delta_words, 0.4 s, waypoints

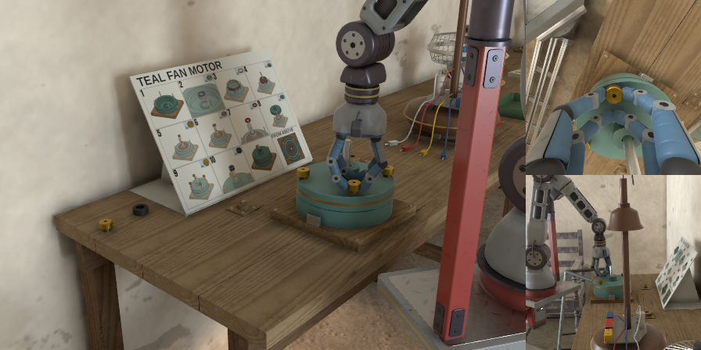R 169 421 1013, -1 100 1, -98 -1 20, 18, tips 18 -16 147, 18 18 147, -18 5 143, -18 -6 143. Base. Camera 530, 0 38 93, 100 0 0

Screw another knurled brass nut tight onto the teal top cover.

R right 13 near 12 cw 55 close 15t501515494i500477490m500489494r500511495
